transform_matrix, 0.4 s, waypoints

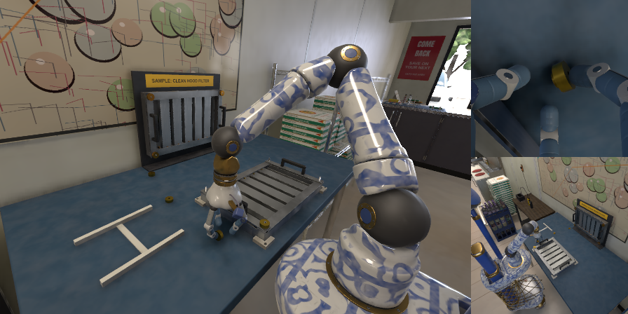R 391 112 887, 0 1 -100, 82 57 0, 40, tips 0 -28 147, 24 14 147, -24 14 146. Base. Camera 73 455 1301, 59 -70 -39, -74 -66 7
matrix: -0.569 0.822 -0.002 0.391 0.822 0.569 0.008 0.112 0.007 0.003 -1.000 0.887; gripper: 0.040; thumb: 0.000 -0.028 0.147; index: 0.024 0.014 0.147; middle: -0.024 0.014 0.146
base: 0.000 0.000 0.000

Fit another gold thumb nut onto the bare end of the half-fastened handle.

matrix: -0.569 0.822 -0.002 0.392 0.822 0.569 0.007 0.102 0.007 0.002 -1.000 0.892
